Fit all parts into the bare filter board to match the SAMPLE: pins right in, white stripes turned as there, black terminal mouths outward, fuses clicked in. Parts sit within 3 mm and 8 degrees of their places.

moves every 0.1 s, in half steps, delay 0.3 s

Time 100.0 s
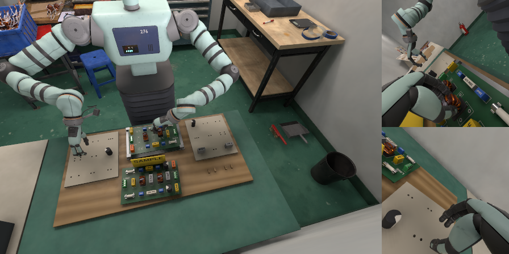C553 R396664341500600500497500400032t512517604i521562606m505562606e329613396 L471669369486599498597514520012t514472604i520447605m506447605e552625423

hold
hold
R501496502 L503496503
hold
hold
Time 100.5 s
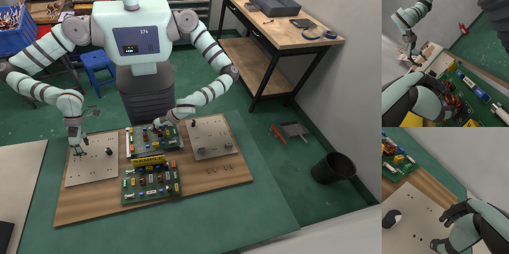C553 R396664341500600500497500400032t512517604i521562606m505562606e329613396 L471669369486599498597514520012t513472604i520447605m506447605e552625423

hold
L501498502500502500500
L501500502
L500500502500502500500
L500502502
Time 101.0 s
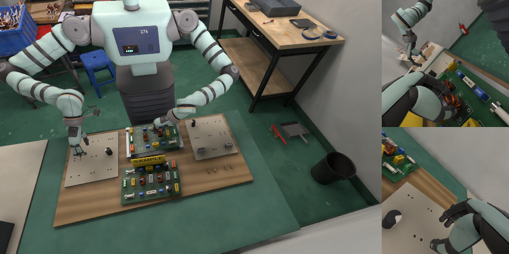C553 R396664341500600500497500400032t512517604i521562606m505562606e329613396 L471669369486599498597514520012t513472604i520447605m506447605e552625423

L501504502
L501506502
L500504502
L500504502
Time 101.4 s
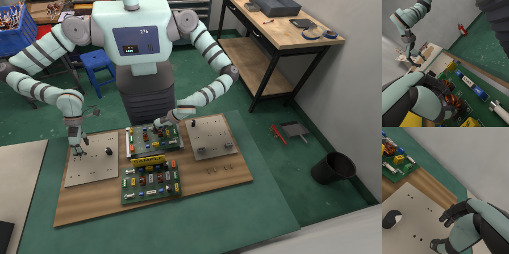C553 R396664341500600500497500400032t512517604i521562606m505562606e329613396 L471670369486599498597514519012t513472604i520447605m506447605e551625423

L501504502
L501502502
L500500502
hold
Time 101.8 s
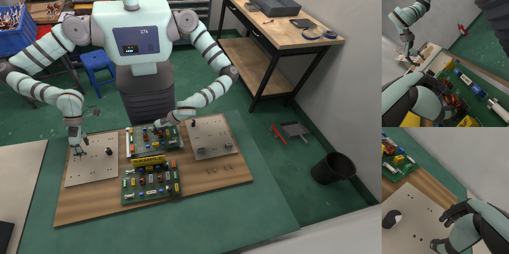C553 R396664341500600500497500400032t512517604i521562606m505562606e329613396 L471672369486599498597514519012t513472604i520447605m506447605e551626424

L501498502
hold
hold
L501500502
L500502502t500493498i499504499m500504499
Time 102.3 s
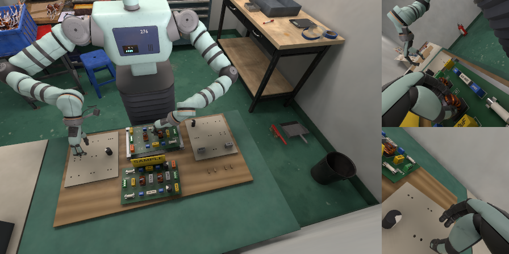C553 R396664341500600500497500400032t512517604i521562606m505562606e329613396 L471673369486599498597514519012t513472604i520447605m506447605e551627424

L500502502t500498500i500501500m500501500
Lt500501500i500499500m500499500
R501498502 Li500499500
Lt500502500i500498500m500498500
